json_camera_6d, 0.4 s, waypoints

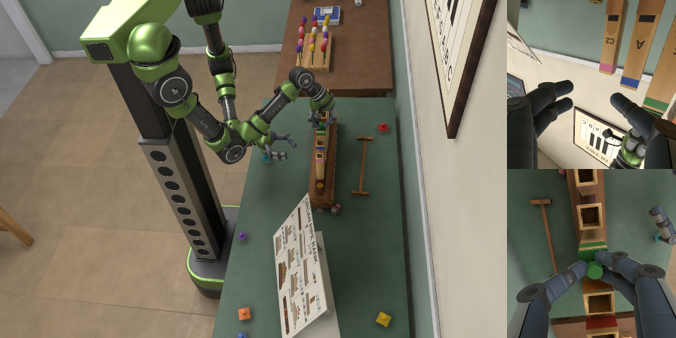R 262 -170 1643, 12 62 77, -98 -5 20, 8, tips 0 -12 144, 12 12 146, -12 13 146. L 136 -75 1678, 75 39 -54, 64 -65 42, 43, tips 0 31 145, 12 -29 146, -12 -29 146. Base. Camera 1481, -14 -64 -76
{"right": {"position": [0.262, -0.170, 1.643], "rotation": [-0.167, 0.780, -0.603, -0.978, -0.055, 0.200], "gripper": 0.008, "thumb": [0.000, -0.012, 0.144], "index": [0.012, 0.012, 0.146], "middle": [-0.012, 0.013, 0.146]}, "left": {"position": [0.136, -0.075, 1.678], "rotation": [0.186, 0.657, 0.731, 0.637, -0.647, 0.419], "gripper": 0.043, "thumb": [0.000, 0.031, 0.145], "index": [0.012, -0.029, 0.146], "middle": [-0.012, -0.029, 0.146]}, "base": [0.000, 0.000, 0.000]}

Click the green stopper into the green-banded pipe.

{"right": {"position": [0.262, -0.161, 1.653], "rotation": [-0.167, 0.778, -0.605, -0.979, -0.057, 0.196], "gripper": 0.000, "thumb": [0.000, -0.008, 0.143], "index": [0.012, 0.009, 0.145], "middle": [-0.012, 0.010, 0.145]}, "left": {"position": [0.135, -0.075, 1.678], "rotation": [0.185, 0.657, 0.731, 0.637, -0.647, 0.419], "gripper": 0.044, "thumb": [0.000, 0.031, 0.145], "index": [0.012, -0.029, 0.146], "middle": [-0.012, -0.029, 0.146]}, "base": [0.000, 0.000, 0.000]}
